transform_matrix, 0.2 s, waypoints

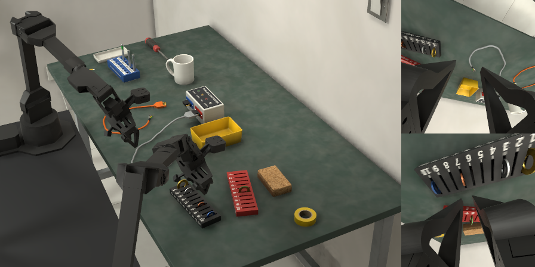R 434 -36 75, 32 5 -95, -15 99 0, 16. L 290 166 163, 35 5 -94, -15 99 0, 40. Camera -90 -1452 1292, 29 78 -56, 93 -37 -4
right matrix: -0.935 -0.152 0.320 0.434 -0.143 0.988 0.052 -0.036 -0.324 0.003 -0.946 0.075; gripper: 0.016
left matrix: -0.927 -0.148 0.345 0.290 -0.138 0.989 0.054 0.166 -0.350 0.003 -0.937 0.163; gripper: 0.040

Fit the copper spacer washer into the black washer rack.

right matrix: -0.935 -0.152 0.320 0.434 -0.143 0.988 0.052 -0.036 -0.324 0.003 -0.946 0.073
